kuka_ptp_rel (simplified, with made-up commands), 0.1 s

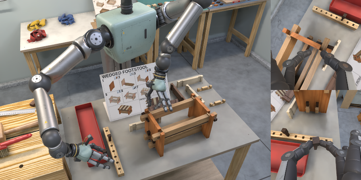R joints 38 77 -53 72 -73 47 84, 446 -453 986, 14 78 -61, 99 -11 9, 11, tips 0 -15 144, 23 88 141, 0 14 146, -23 77 146. L joints 127 4 -128 124 -23 -10 -149, 418 -117 1087, 22 -46 -86, -97 -16 -17, 21, tips 0 20 145, 23 -102 129, 0 -18 147, -23 -102 129. Torso joints 844. Base. Camera 1136 -723 1995, -62 43 -65, 59 81 -3

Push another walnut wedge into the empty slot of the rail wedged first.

R: PTP_REL {A1 -0.21, A2 0.16, A3 0.16, A4 0.34, A5 0.25, A6 -0.02, A7 0.28}
R: GRIP(0.0)
L: PTP_REL {A1 0.05, A2 0.11, A3 -0.03, A4 0.16, A5 0.03, A6 -0.09, A7 -0.03}
SET_base({forward -1.9, left -10.9, turn_left 1.74})
